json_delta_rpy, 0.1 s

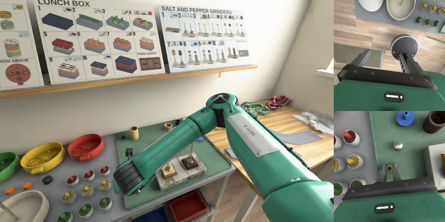R 512 -27 21, 50 -1 -87, 0 -100 1, 16. L 335 383 335, 0 0 -100, 0 -100 0, 110. Base. Head -22 30. Camera 138 -32 566, 80 -32 -50, -37 -93 0

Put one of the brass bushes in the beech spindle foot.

{"right": {"position": {"x": -0.3, "y": 0.3, "z": 9.2}, "grip": 0.00}}
